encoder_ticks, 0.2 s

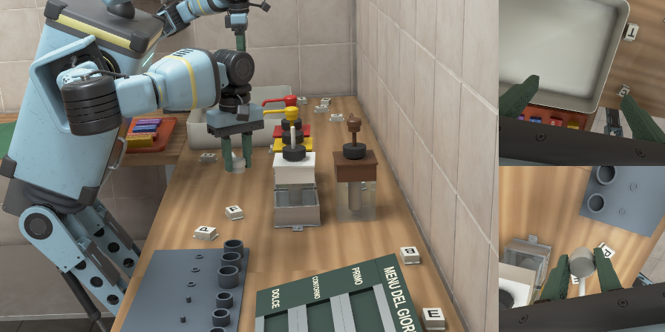R joints 133 78 -103 121 -84 93 -75, 395 -384 194, -1 0 -100, -88 -47 1, 32. L joints 123 78 -73 117 104 -111 41, 383 404 292, 0 0 -100, -2 -100 0, 110. Torso joints 426. Base. Camera 481 -1792 684, -4 94 -33, 100 2 -6
3565,2937,879,3430,1097,3107,1197,32,3447,2936,1215,3379,3229,781,2514,110,426,0,0,2048

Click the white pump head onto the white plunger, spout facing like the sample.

3603,2838,866,3382,1136,3096,1026,0,3459,2937,1206,3379,3232,782,2514,110,424,0,0,2048
